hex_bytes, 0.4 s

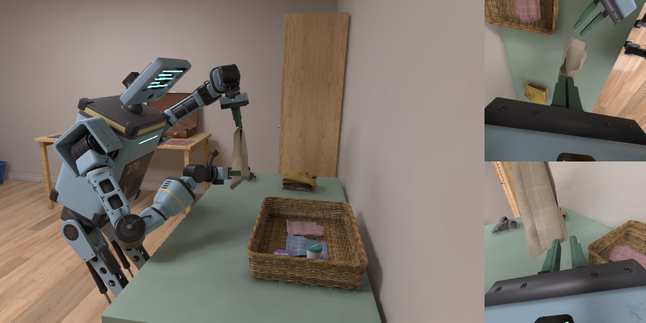R -21 414 1392, 72 18 67, 69 -20 -69, 18. L -12 218 1468, 21 98 4, -95 19 26, 2. Base. Camera 622, 0 25 97, 100 -1 0

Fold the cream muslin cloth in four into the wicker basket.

800800800800800800D71800800800800800800FFF800800800
